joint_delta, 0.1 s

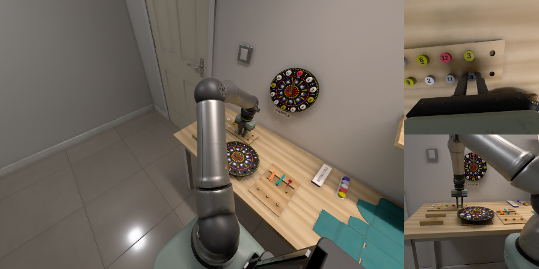R joints 33 51 -44 91 41 55 -1, 312 -503 26, 0 0 -100, -100 -2 0, 20. Torso joints 459. Base. Camera -7 97 672, 53 -46 -72, -66 -76 0

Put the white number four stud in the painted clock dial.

R499497498500498503501480
